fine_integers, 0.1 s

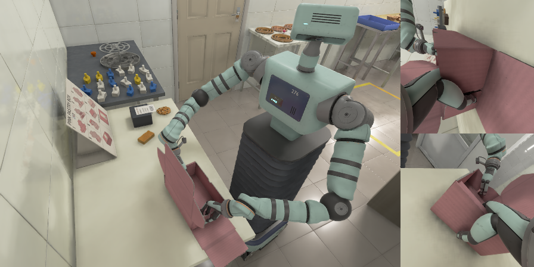R 513 -117 32, 3 3 -100, 7 100 3, 11, tips 12 25 105, 18 49 105, 3 50 104. L 542 106 26, 63 0 -78, -1 100 0, 0, tips 13 -29 104, 18 -38 104, 3 -39 105. Base. Camera 830 433 871, -44 -60 -67, -83 56 5
51336,-11690,3182,1056,31143,508,1147,1185,2500,10454,1763,4855,10454,323,4958,10367,54208,10555,2598,-70,24632,15,0,1275,-2908,10397,1760,-3825,10418,329,-3929,10460,0,0,0

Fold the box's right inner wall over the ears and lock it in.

51426,-11473,3318,1040,31031,-141,2516,1285,1700,10454,1763,5855,10454,323,5958,10467,54241,10647,2360,-63,24519,32,0,1887,-5962,8816,1559,-2424,9709,475,-2731,9718,-1,11,2
